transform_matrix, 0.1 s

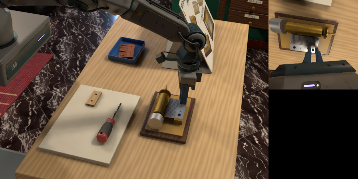R 707 43 61, -1 -1 -100, -24 97 0, 13. Base. Camera 824 -1094 898, -20 79 -58, 96 27 4
matrix: -0.970 -0.245 -0.010 0.707 -0.245 0.970 -0.006 0.043 0.011 -0.003 -1.000 0.061; gripper: 0.013
base: 0.000 0.000 0.000

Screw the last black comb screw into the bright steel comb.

matrix: -0.936 -0.353 -0.004 0.707 -0.353 0.936 0.000 0.043 0.004 0.001 -1.000 0.061
